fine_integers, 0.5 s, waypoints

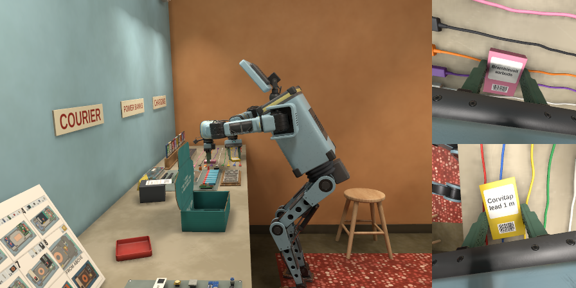R 416 -85 17, -16 30 -94, 88 47 0, 55. L 563 19 14, 0 0 -100, 21 -98 0, 54. Base. Camera -209 2144 494, 32 -93 -16, -95 -31 -4
41646,-8461,1664,-14576,-24275,-2614,5453,56264,1862,1428,-31240,-3309,-39,5435,0,0,0

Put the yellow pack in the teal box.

41559,-8436,4262,-14596,-24326,-2664,5312,56268,1857,4016,-31235,-3382,-123,5296,1,-20,-1
